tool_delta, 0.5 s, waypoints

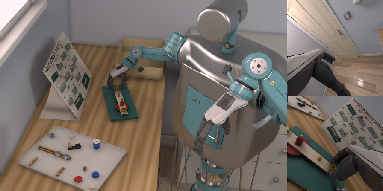R -81 1135 1779, 0 100 1, -99 0 -17, 18, tips 14 30 124, 24 62 125, 6 63 125. L 215 684 839, 0 100 0, 76 0 65, 96, tips 15 12 123, 21 -106 124, 4 -106 125. Base. Camera 1188, 3 55 83, 100 -5 0

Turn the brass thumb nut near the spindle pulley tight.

R499501500500501615485t501513496i499494498m500494498 L500500500 B500500500
